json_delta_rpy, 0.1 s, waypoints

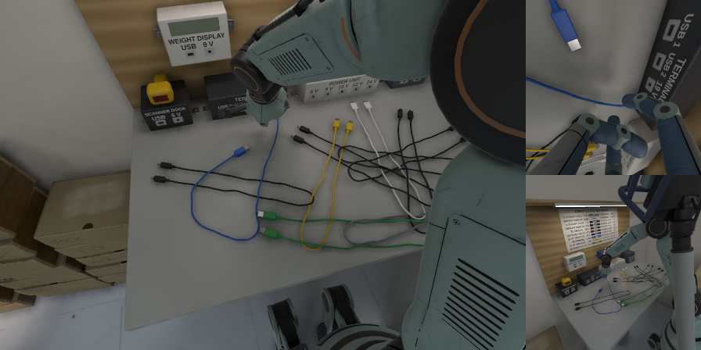R 518 58 918, 42 -17 -89, 81 -39 45, 31, tips 0 28 102, 19 11 147, -18 11 147. Base. Head -15 56. Camera 55 192 1371, 54 -14 -83, -26 -97 0

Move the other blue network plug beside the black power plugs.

{"arm": {"position": {"x": -14.4, "y": 15.9, "z": 0.3}, "rotation": {"roll": 0.0, "pitch": 1.1, "yaw": -8.6}, "thumb": {"thumb_x": 0.0, "thumb_y": -0.1, "thumb_z": -0.9}, "index": {"index_x": 0.6, "index_y": 0.1, "index_z": -0.2}, "middle": {"middle_x": -0.5, "middle_y": 0.1, "middle_z": -0.1}}, "base": {"forward": -0.7, "left": 0.2, "turn_left": 0.0}, "head": {"pan": 0.2, "tilt": -0.1}}
